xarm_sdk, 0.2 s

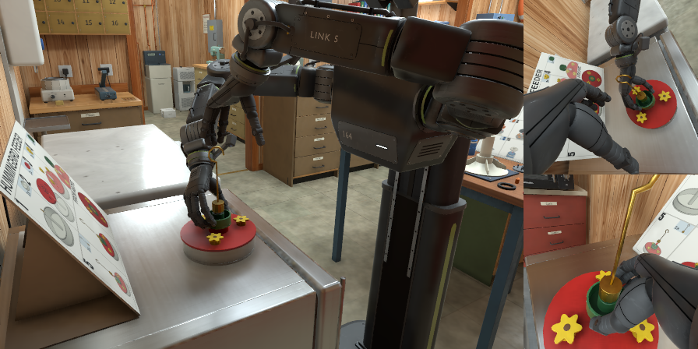R 487 -46 74, -32 40 -86, 78 62 0, 52, tips 13 7 105, 18 71 105, 3 72 105, -11 72 102, -22 71 93. L 484 55 269, -6 12 -99, -42 90 14, 81, tips 12 10 103, 18 -87 105, 3 -90 105, -11 -90 102, -24 -88 86. Base. Camera 757 639 443, -45 -82 -35, -88 48 1
right.set_servo_cartesian([487.0, -46.3, 74.3, 180.0, -30.8, 128.3])
right.set_gripper_position(545)
right.move_thumb(12.8, 7.5, 104.6)
right.move_index(17.9, 71.3, 105.1)
right.move_middle(3.0, 72.2, 105.1)
right.move_ring(-10.5, 72.3, 102.1)
right.move_little(-22.4, 70.8, 92.8)
left.set_servo_cartesian([484.4, 55.2, 268.5, 172.1, -0.1, -155.0])
left.set_gripper_position(850)
left.move_thumb(12.2, 10.1, 103.3)
left.move_index(17.5, -87.5, 104.8)
left.move_middle(3.1, -89.7, 105.4)
left.move_ring(-10.9, -90.0, 102.4)
left.move_little(-23.7, -87.7, 85.9)
base.move(0.0, 0.0, 0.0)

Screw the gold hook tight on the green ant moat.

right.set_servo_cartesian([487.1, -46.3, 74.3, 180.0, -30.8, 128.3])
right.set_gripper_position(373)
right.move_thumb(13.8, 25.5, 102.6)
right.move_index(16.9, 61.3, 105.1)
right.move_middle(4.0, 65.2, 104.1)
right.move_ring(-10.5, 67.4, 102.1)
right.move_little(-23.4, 68.9, 91.8)
left.set_servo_cartesian([484.5, 55.2, 268.5, 172.1, -0.1, -155.0])
left.move_thumb(12.3, 10.2, 103.5)
left.move_index(17.6, -89.5, 104.6)
left.move_middle(3.2, -89.3, 105.3)
left.move_ring(-10.8, -89.1, 102.4)
left.move_little(-23.2, -88.1, 85.3)
base.move(-0.1, 0.0, 0.0)
